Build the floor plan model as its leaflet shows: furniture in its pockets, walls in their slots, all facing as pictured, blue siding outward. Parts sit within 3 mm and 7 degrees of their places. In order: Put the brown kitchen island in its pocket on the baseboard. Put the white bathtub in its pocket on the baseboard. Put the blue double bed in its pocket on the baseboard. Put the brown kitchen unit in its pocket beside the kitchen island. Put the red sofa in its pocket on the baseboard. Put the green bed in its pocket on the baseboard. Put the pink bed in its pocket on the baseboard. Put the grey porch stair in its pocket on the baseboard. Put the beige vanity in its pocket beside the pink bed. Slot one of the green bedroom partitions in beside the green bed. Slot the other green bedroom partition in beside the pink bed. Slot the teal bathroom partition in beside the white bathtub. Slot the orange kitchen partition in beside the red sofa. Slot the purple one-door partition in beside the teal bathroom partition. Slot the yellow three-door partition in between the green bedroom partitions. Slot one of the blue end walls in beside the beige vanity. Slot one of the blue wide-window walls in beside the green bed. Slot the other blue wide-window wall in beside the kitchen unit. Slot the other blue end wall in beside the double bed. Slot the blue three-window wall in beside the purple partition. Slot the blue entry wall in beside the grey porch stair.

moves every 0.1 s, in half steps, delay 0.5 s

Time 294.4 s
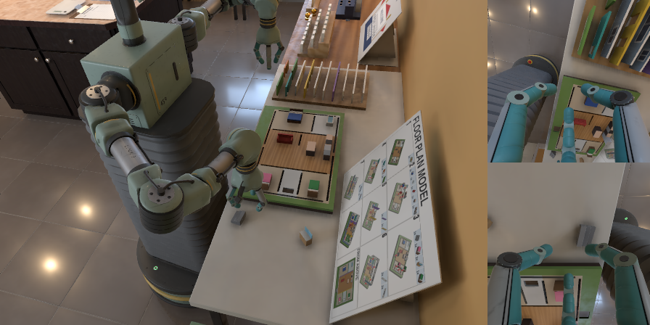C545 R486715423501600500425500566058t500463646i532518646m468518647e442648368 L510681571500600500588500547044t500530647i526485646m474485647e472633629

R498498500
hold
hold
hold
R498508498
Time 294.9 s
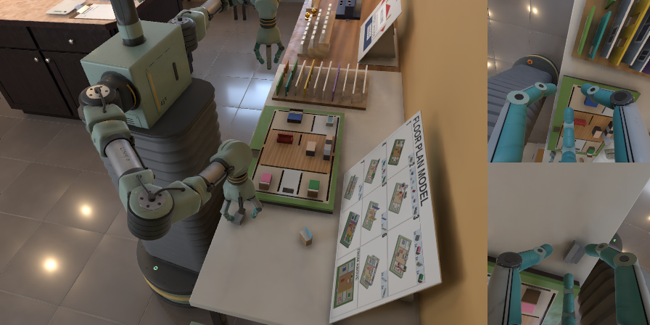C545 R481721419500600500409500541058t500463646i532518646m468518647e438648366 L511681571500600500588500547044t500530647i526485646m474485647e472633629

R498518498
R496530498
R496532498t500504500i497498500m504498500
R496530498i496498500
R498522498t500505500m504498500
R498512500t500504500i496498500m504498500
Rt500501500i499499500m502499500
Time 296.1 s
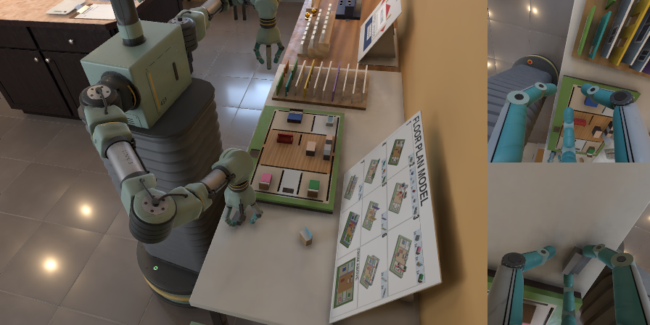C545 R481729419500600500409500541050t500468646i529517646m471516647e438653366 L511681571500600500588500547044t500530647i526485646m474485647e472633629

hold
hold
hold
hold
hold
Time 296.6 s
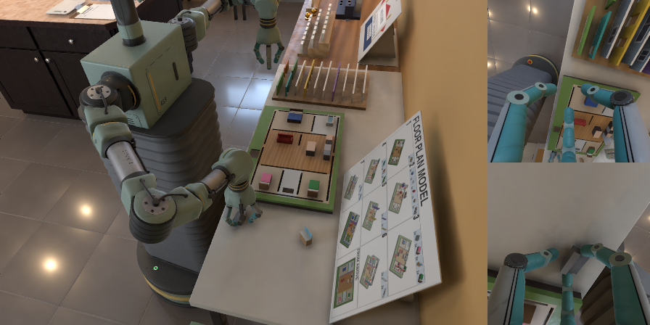C545 R481729419500600500409500541041t500474644i528513646m473512645e438653366 L511681571500600500588500547044t500530647i526485646m474485647e472633629

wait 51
R498490500
R498478502
R500454512500498500500
R503434528
R510428566500494502500
R517434602500492502500
R525454631500488502500
R528470645500488502500
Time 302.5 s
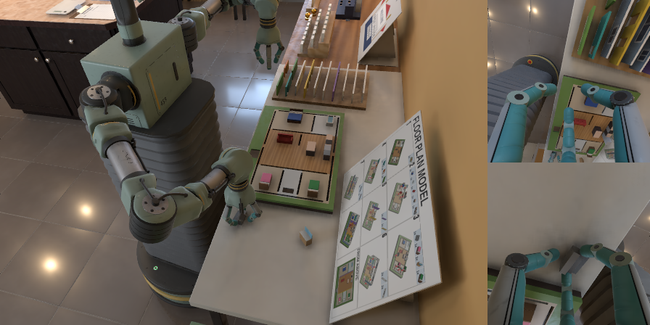C545 R481728420500600500409500541041t500475644i528512645m472511646e438653366 L511681571500600500588500547044t500530647i526485646m474485647e472633629

R528486651502488502500
R526492651502490502500
R526498649502490502500
R526502647502488502500
R526508643502488502500
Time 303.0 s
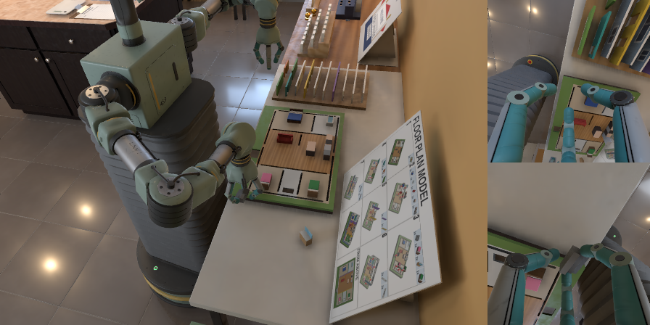C545 R484715434499600500407500537041t500475644i528512645m472511646e451647374 L510681571500600500588500547044t500530647i526485646m474485647e472633629

R523516631502490502500
R517524604
R510530570502496500500
R505526536
R500518514
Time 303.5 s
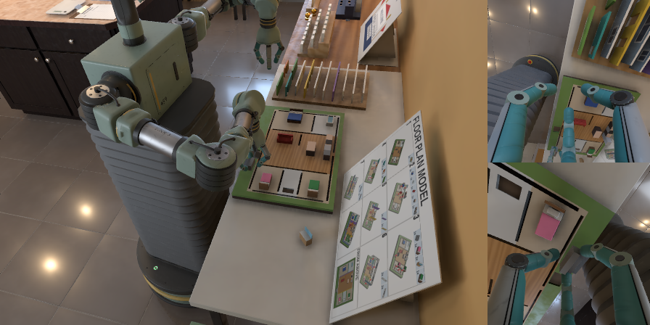C545 R491713467497600500404498529041t500475644i528512645m472511646e473649400 L511681571500600500588500547044t500530647i526485646m474485647e472633629

R498510502
hold
hold
hold
hold
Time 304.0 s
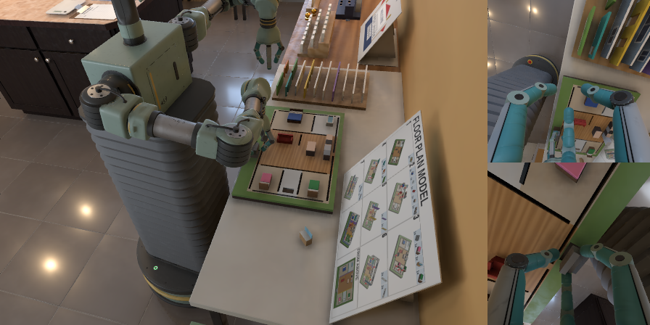C545 R495719488496600500403496524041t500475644i528512645m472511646e480653420 L511681571500600500588500547044t500530647i526485646m474485647e472633629

hold
hold
hold
hold
hold
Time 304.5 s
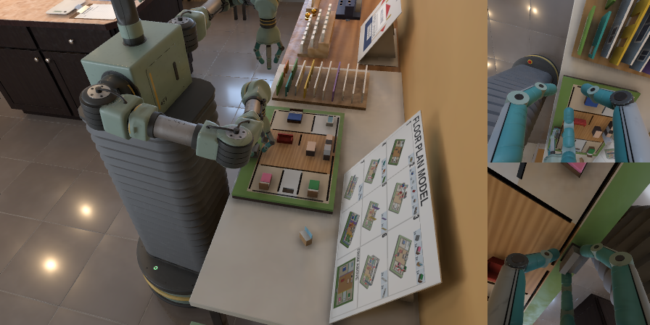C545 R495720489496600501403496524041t500475644i528512645m472511646e480654420 L511681571500600500588500547044t500530647i526485646m474485647e472633629

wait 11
R498502498
R498508500502500500500
R498514500
R498514500
R498510498
R498506498i491498498
Rt500497500i494500499m506500498
Rt500491502i500504501m500504500
Rt500488502i504506501m495507501
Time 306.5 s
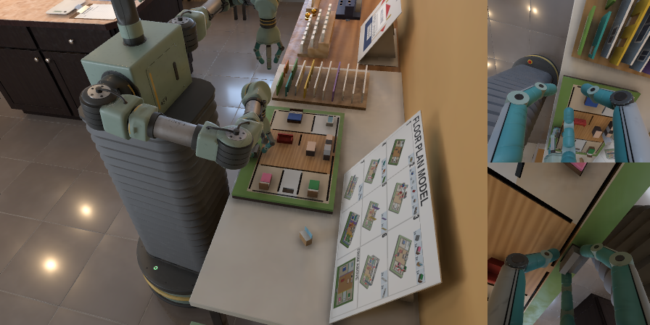C545 R495722489496600502403496524041t500475644i528512645m472511646e480656420 L511681571500600500588500547044t500530647i526485646m474485647e472633629

Rt500490502i505506501m495507501
Ri505505501m495506501
Rt500496500i503502500m498503500
Rt500497501i501501500m499501500
Rt500497501
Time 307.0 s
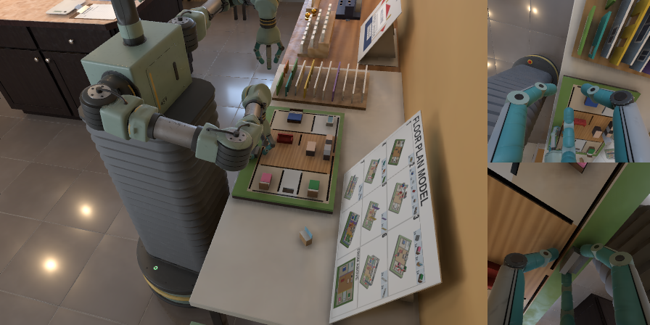C545 R495724489496600502403496524044t500472645i528513646m472512646e479657420 L511681571500600500588500547044t500530647i526485646m474485647e472633629

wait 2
Rt500493500i503502500m497502500
Rt500491500i505503500m495503500
Rt500491500
Rt500493500i503501500
hold
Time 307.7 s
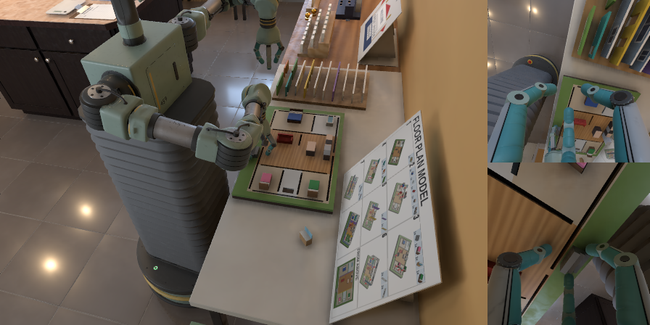C545 R495723489496600502403496524061t500462647i533519647m467519647e479657420 L511681571500600500588500547044t500530647i526485646m474485647e472633629

Rt500497500
Rt500499500
R496488498t500501500
R498474498500496500500
R502448492500480500500t500503500
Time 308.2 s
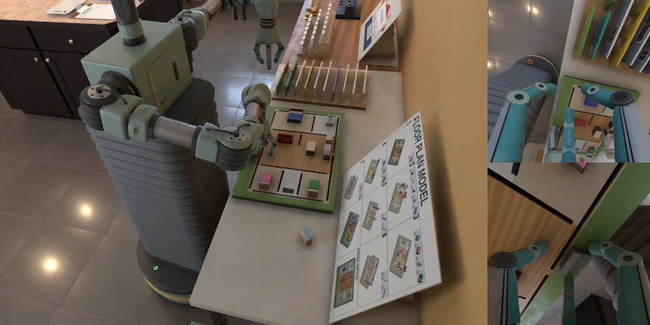C545 R495723489496600502403496524074t500453647i538522647m462522647e479657420 L511681571500600500588500547044t500530647i526485646m474485647e472633629

R509430480502460500500t500504500i496498500m503498500
R525430449502440500500t500512500i489494500m510494500
R542446419502428500500t500512500m510494500
R553470395502420500500t500512500i489494500m510494500
R559486384502418500500t500512500i490494500m511494500
R557496380502416500500t500511500i495497500m506497500
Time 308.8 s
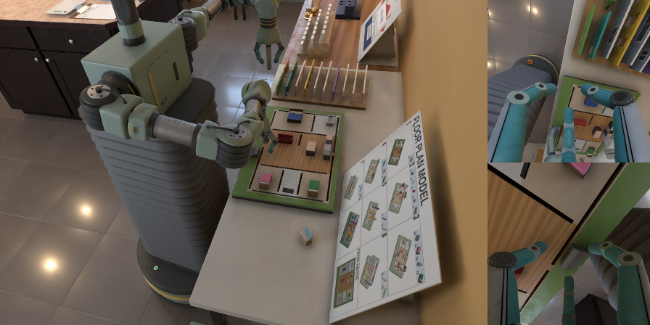C545 R495719488496600501402496518073t500454647i538522647m462522647e480654420 L511681571500600500588500547044t500530647i526485646m474485647e472633629

R555496379502416498500t500505500i495497500m505497500
R551498379502416498500i498499499m502499499
R549496377502418498500t500504499i493496498m506496498
R547498377502418498500t500502500i499499500m502499500
R545496375502416498500t500503499i497498499m503498499
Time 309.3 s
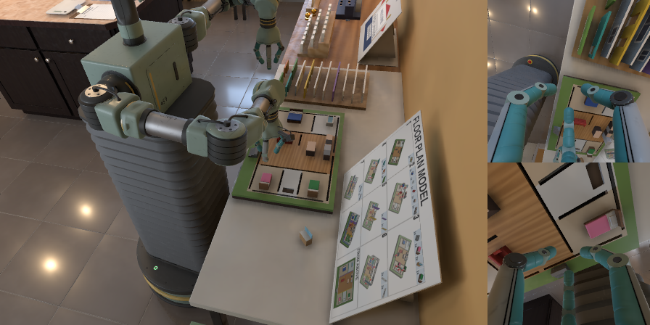C545 R504710472496600501405496470044t500469647i525514647m474515647e478640408 L511681571500600500588500547044t500530647i526485646m474485647e472633629

R539498373502416498500t500500501i502501501m499501501
R537496371502416496500
R531498371502416496500
R527498369502416496500
R523500371502418496500
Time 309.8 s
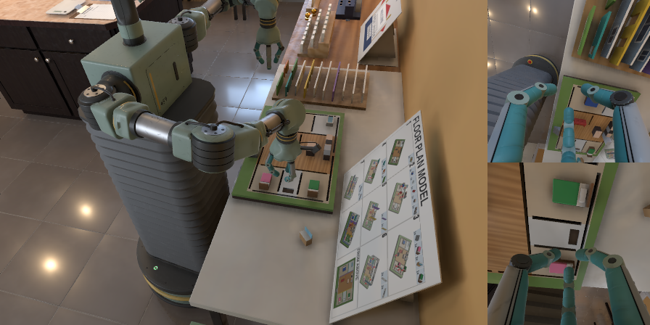C545 R517710443496600500444498417028t500477646i518510646m481511646e471633396 L511681571500600500588500547044t500530647i526485646m474485647e472633629

R519506379502422496500
R512520406500434496500
R504534438500448498500
R501528470500468498500
R500516488
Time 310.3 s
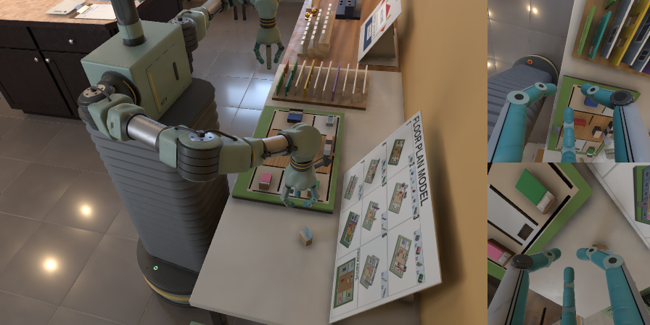C545 R525710416498600500503500400029t500477647i520511646m481512646e465630388 L511681571500600500588500547044t500530647i526485646m474485647e472633629

hold
hold
hold
R496514500
R496530498
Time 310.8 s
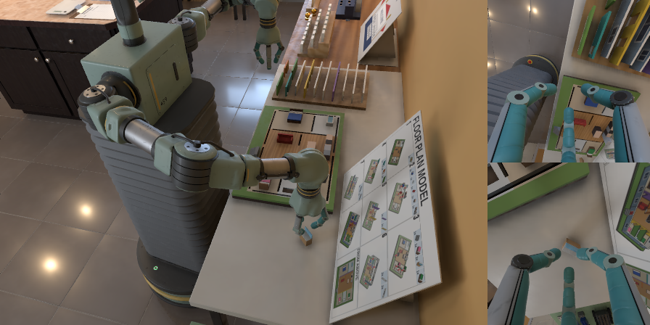C545 R527715400500600500543500410029t500477647i520511647m481512646e462633384 L511681571500600500588500547044t500530647i526485646m474485647e472633629

R496546498
R498550498t500506499i496498500m503498500
R498546498m504497500
R498536498t500506500i496498500
R496520498t500501500i499500500m501499500
Rt500502499i495498498m504498498
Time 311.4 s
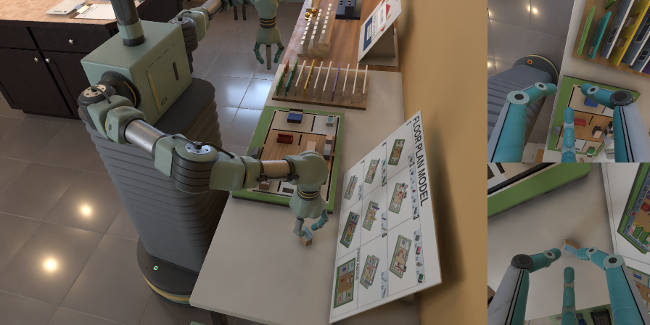C545 R527718400500600500543500410029t500477647i520511647m481512646e462635384 L510681571500600500588500547044t500530647i526485646m474485647e472633629

R496500500t500505497i491495496m508496496
Rt500507496i489494494m510494494
Rm510495495
hold
Ri491497496m510497496
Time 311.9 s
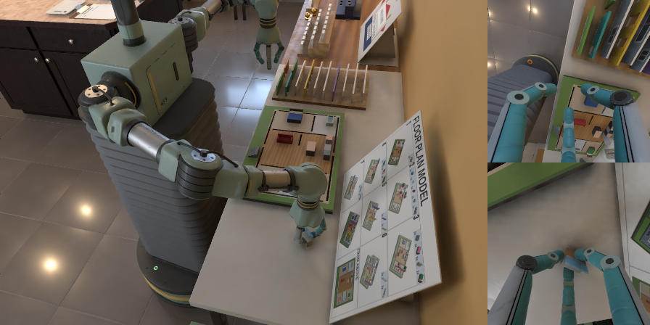C545 R528727399500600500543500410021t500483647i517510647m483509647e463641385 L511681571500600500588500547044t500530647i526485646m474485647e472633629

Rt500504499
hold
Ri490497496
Rt500504498
hold
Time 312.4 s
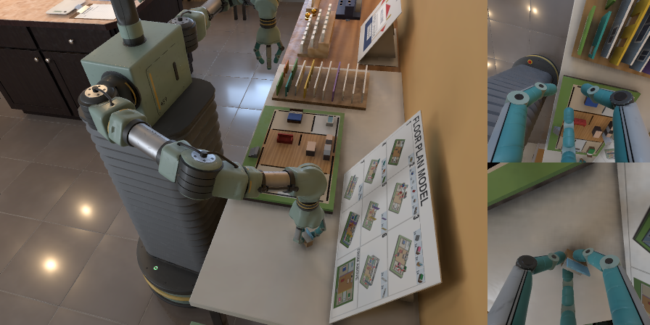C545 R527727399500600500543500410017t500486645i515508645m484507645e463641385 L511681571500600500588500547044t500530647i526485646m474485647e472633629

R498488498m511497496
R498480500500504500500
R496472512500526500500
R493472526500550502500m511497495
R491474540500568502500
